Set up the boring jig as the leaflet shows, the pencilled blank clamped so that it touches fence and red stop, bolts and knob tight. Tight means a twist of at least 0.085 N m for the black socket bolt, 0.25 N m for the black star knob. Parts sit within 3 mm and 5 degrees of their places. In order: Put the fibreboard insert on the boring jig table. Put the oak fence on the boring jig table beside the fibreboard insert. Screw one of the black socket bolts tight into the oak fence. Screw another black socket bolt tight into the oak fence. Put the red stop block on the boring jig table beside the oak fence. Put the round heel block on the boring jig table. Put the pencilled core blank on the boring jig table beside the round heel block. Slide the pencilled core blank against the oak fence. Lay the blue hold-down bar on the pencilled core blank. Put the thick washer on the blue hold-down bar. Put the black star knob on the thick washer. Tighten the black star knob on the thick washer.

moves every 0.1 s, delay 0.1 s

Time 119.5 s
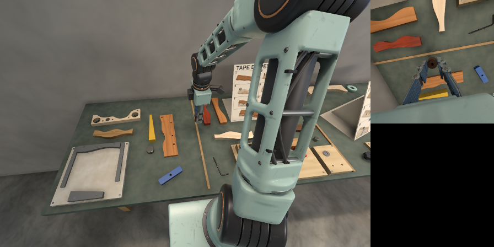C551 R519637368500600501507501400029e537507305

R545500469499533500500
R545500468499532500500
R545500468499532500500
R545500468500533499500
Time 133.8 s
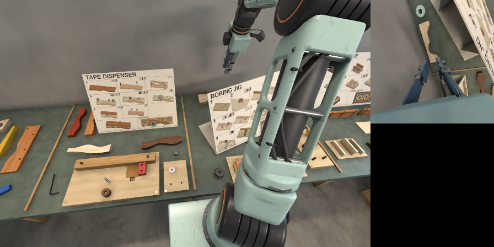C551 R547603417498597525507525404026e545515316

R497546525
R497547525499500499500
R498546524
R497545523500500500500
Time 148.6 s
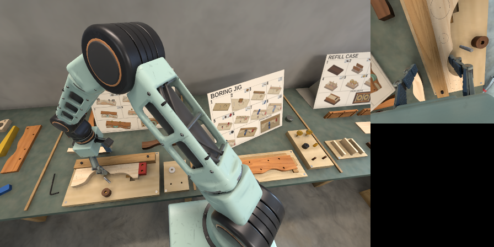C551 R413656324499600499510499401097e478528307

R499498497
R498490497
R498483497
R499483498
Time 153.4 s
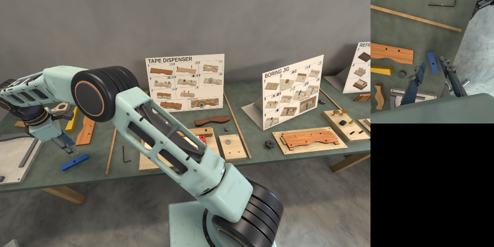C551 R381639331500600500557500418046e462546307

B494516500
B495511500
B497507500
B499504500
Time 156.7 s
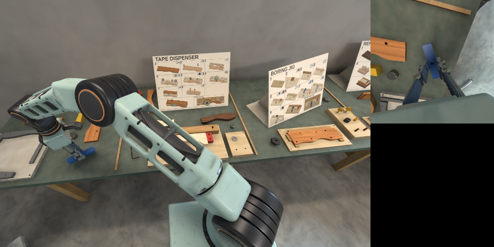C551 R383649331500600500553501415025e464547309

R538465503499520500500
R548477505499524499500
R555489506499527499500
R557496505499529499500
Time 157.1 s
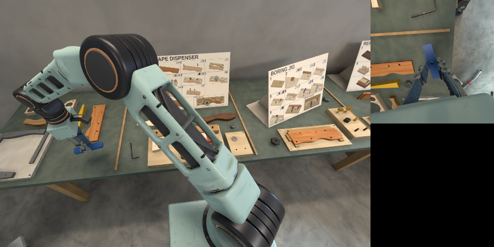C551 R402638333499600500522500402025e478528308

R558499505499530499500
R557500505499529499500
R556500505500529499500
R556500505500529499500
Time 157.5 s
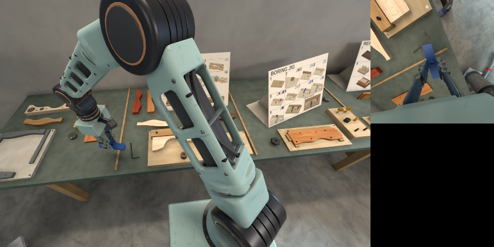C551 R427638335499600500477500403025e492515303

R557499505499528499500
R557499506499529499500
R557500505499529499500
R556500505500529499500
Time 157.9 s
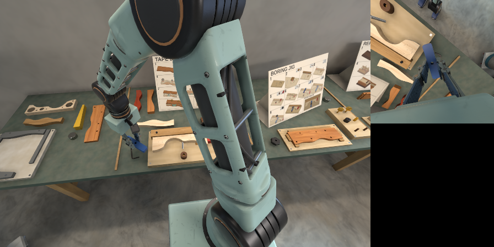C551 R452638337499600500438499422025e503507298

R556500505500528499500
R557500505499529499500
R556500505499529499500
R555499505500528499500
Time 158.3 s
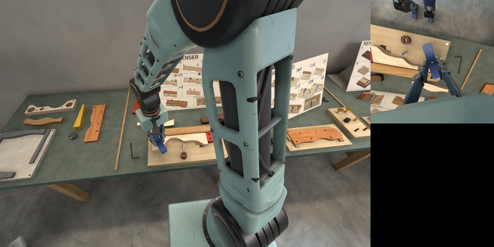C551 R477638340499600499411499455025e513503292

R551499505500526499500
R544500504500522500500
R531502503500515499500
R515506501500508499500
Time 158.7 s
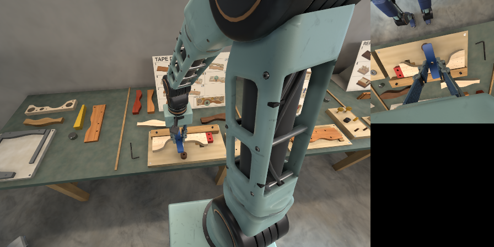C551 R495638341499600500401499487025e519501289

R504506501
R501504501
hold
R500499499500500500500
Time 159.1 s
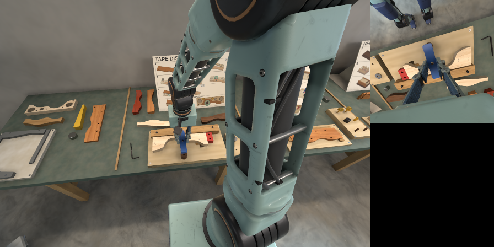C551 R497640342499600500401499489025e518501291

hold
R500500500
R500502502
R500504503
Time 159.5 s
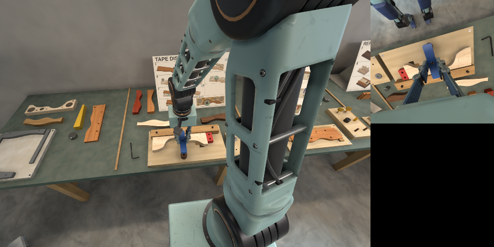C551 R497640342499600500401499489025e518501291

R500505503
R500508502
R500513501
R500516500
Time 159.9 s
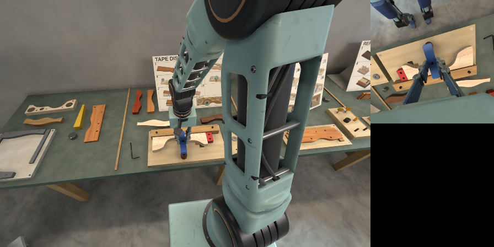C551 R497644343499600499401499489025e517503295

R500517500
R500513500
R500507500
hold
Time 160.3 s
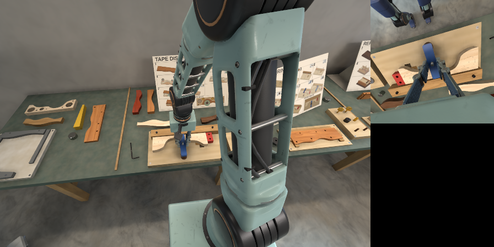C551 R497649343500600499401499489025e515505299

hold
R500500500500500500512
hold
hold
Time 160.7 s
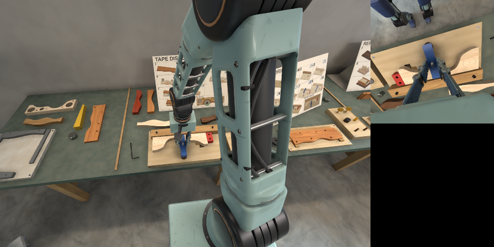C551 R497650343499600500401499489034e515505299

hold
R500499500
R500494500
R501488500
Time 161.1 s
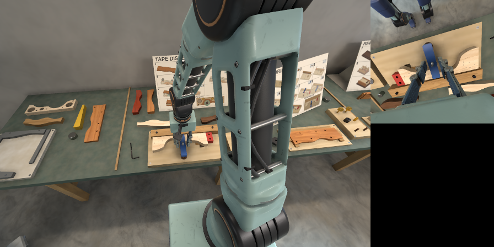C551 R497648343499600500401499489037e515505298

R506479501500497500500
R514474502500492500511
R530480505500484500500
R546490509499476500500
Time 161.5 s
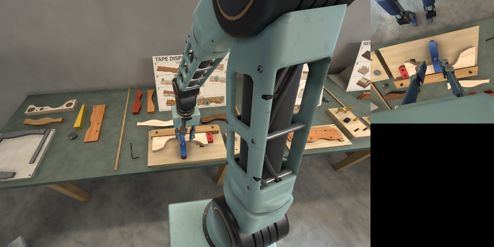C551 R503639344499600500403499477048e521501291

R554497511499471499500
R555499511500470499500
R553500510500470500500
R553501510500470500500
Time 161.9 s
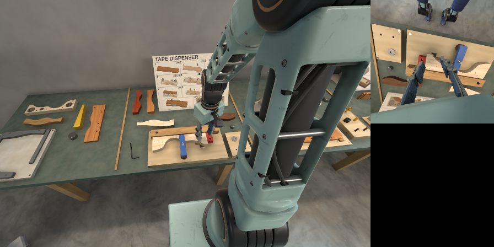C551 R527638349499600499422499438048e530501293

R554501510501470499500
R553501510501471499500
R551505510500472499500
R548510510500474499500
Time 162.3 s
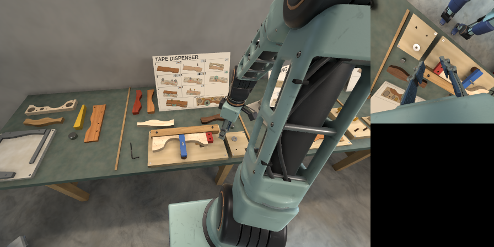C551 R549639353499600500455499411048e539503297

R537517507500479499500
R523521504501487499500
R511519502501493499500
R504513501
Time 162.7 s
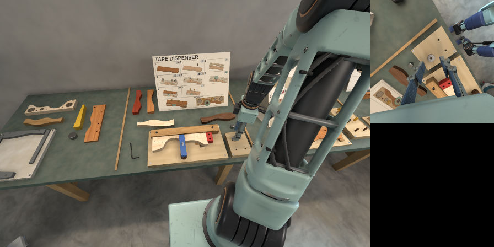C551 R561647355499600500476500403048e547507303

R500506501
R499502500
hold
hold
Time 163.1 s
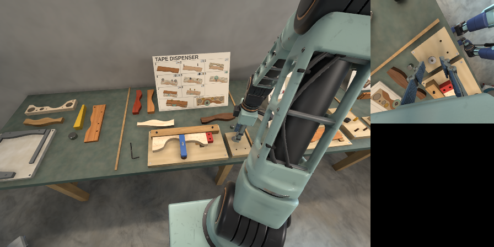C551 R561649355500600500477500403048e547508305

R499504500500500500493
R499509501
R499513501
R500514501
R500511500
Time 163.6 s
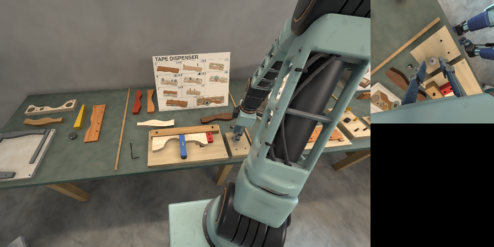C551 R561653355500600500477500403041e548510308

R500506500
R500502500
hold
hold
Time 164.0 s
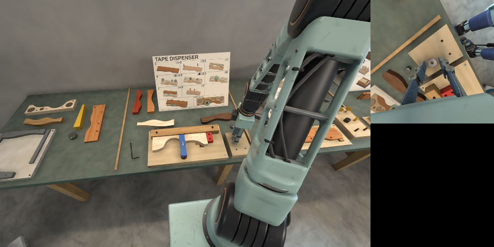C551 R561656356500600500477500403041e549511310

R500500500500500500472
hold
hold
hold
hold
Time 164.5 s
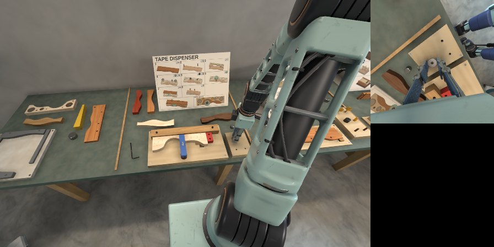C551 R561656356500600500477500403027e549511310

hold
R500497500
R500492500
R498482499500501500500
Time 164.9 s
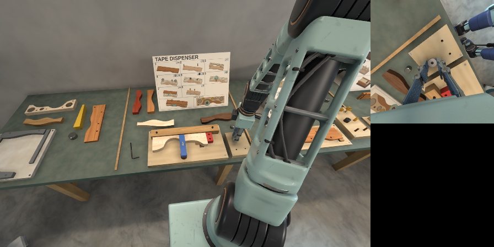C551 R561654356500600500477500403026e548510308

R494472498500503500500
R484468497500507500500
R469470494499512500500
R456478491499516500500
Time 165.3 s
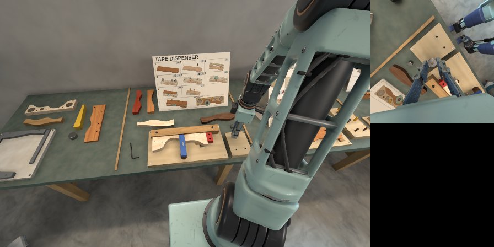C551 R553642354500600500466500406026e541504299

R450487490500519500500
R448495489500520501500
R448499489500520501500
R448500490499520501500
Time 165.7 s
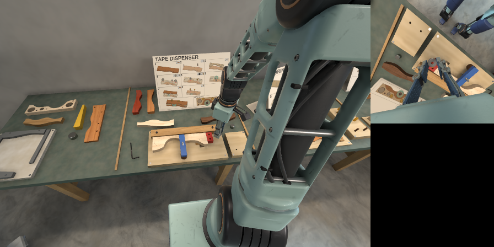C551 R531638349501600500441501419026e532501292

R448500490500521501500
R448500490500521501500
R450500490500520501500
R454500491500518501500
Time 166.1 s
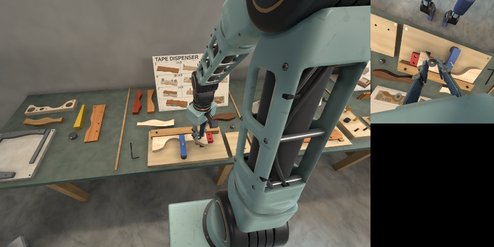C551 R509638345501600500419501441026e524500290

R460501492500515501500
R472502494500511501500
R487506497
R497506500
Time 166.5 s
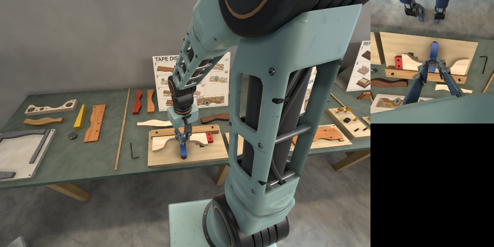C551 R497639342500600500411500455026e520501291

hold
hold
hold
R500502500
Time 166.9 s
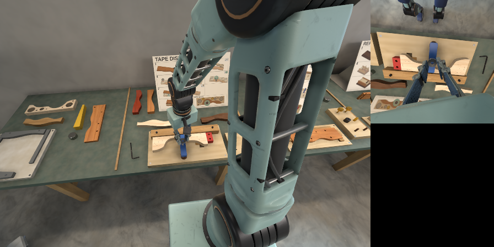C551 R497640342500600500411500455026e520501292

R500503500
R500505500
R500506500500501500500
R500508500
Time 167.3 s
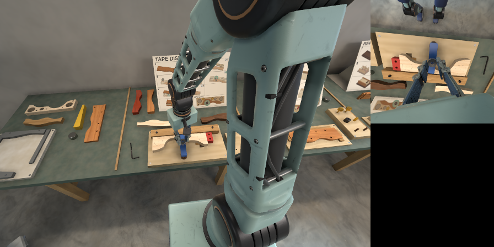C551 R497642342500600500411500455026e519502294

R500509500
R500510500
R500510500
R500507500
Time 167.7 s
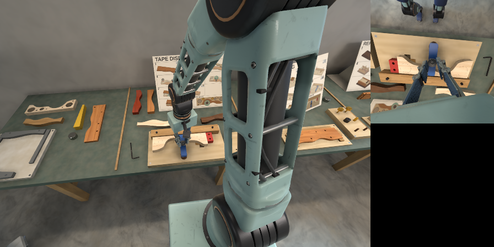C551 R497646342500600500410500456026e518503297

R500504500
hold
hold
R500500500500500500513
hold
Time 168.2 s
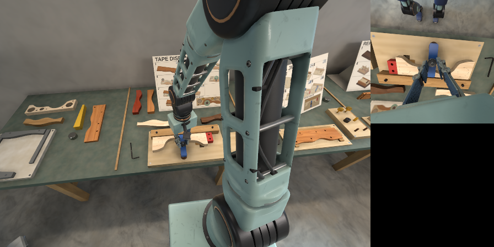C551 R497647342500600500410500456026e518504298

hold
hold
R500499500
R500494500
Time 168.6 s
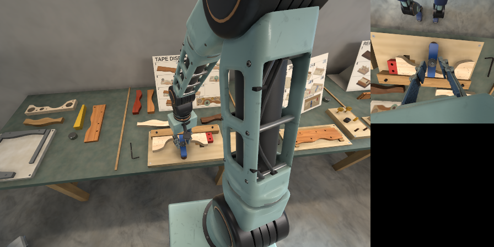C551 R497647342500600500410500456040e518504298

R502488500
R511483501500498500500
R523482502499496500522
R538487503499494500500
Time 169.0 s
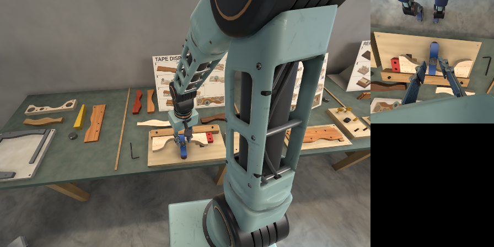C551 R500641343500600500411500454040e522501292

R549494504500493500500
R555498505500493500500
R556500505500492500500
R556500505500492499500
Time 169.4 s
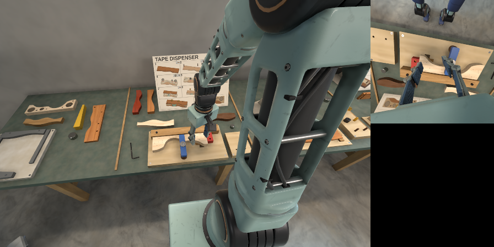C551 R521639345499600500417499445062e529500290

R555500505500492499500
R555500505500492499500
R554500505500492499500
R555500505500492499500
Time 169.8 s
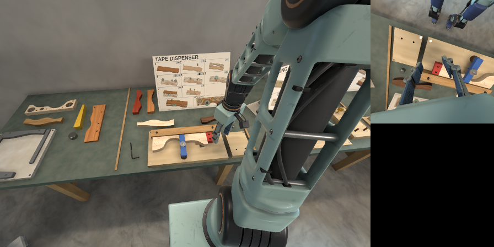C551 R545639347499600500424499435062e537501292

R555500505500492499500
R555500505500492499500
R555500505500492499500
R554500504500492499500
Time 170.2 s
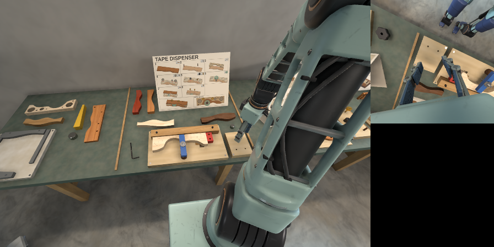C551 R569639349499600500432499426062e546504296

R555500504501492499500
R555501505501492499500
R554502505500492499500
R551506505500493499500
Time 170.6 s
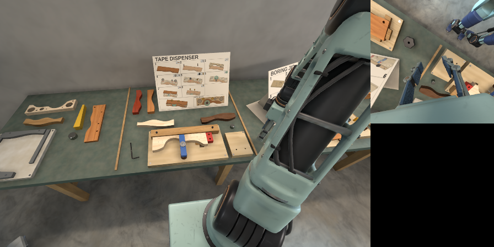C551 R593639351499600500442500418062e558509300

R547511505500494499500
R535519503500495499500
R522523502501496499500
R510520501
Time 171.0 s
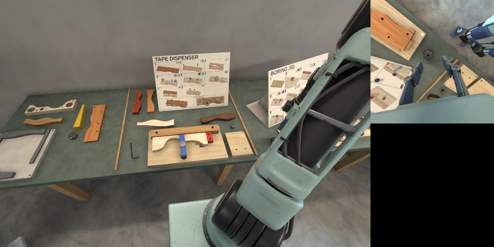C551 R611645353499600499450499414062e569516305

R503514501
hold
R499502500
hold
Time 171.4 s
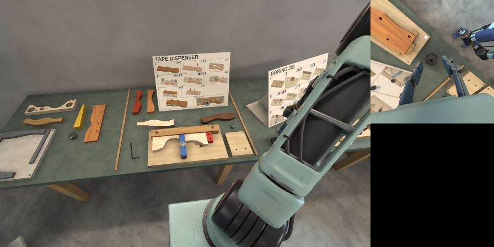C551 R612650353500600500450500413062e570518307

R500500500
R501501500500500500494
R500506501
R500511502
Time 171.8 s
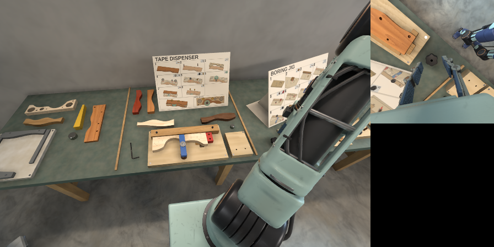C551 R612651353500600500450500413062e571519307

R500516502
R500518502
R500513501
R500508500
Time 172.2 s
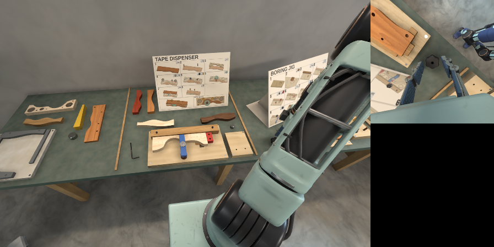C551 R612658354500600500450500413056e573522310

R500504500
hold
hold
hold
R500499500500500500471
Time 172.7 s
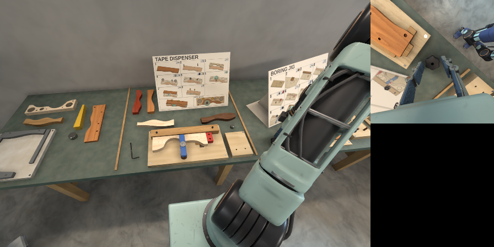C551 R612659354500600500450500413056e573523310

hold
R500500500
hold
hold
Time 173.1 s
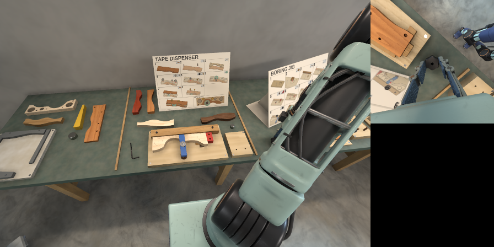C551 R612659354500600500450500413041e573523310

hold
R500497500
R500491500
R499480499500499500500
R496468499500498500500
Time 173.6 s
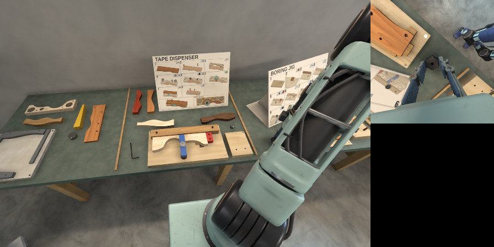C551 R612656354500600500451500413041e572520308

R487460498500492500500
R474458497499483500500
R462465496499475501500
R452477496499468501500
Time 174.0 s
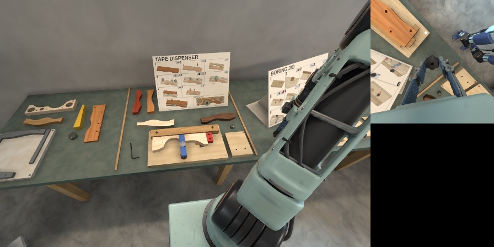C551 R604640353501600500467501406041e562510299

R446489495499465501500
R444496495500463501500
R443499495500462501500
R443500495500462501500
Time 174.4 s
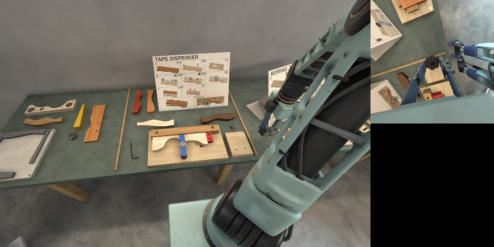C551 R581635351500600500520500402041e553504292

R444500495499463500500
R443500495500463500500
R444500495500463501500
R444500495499463501500
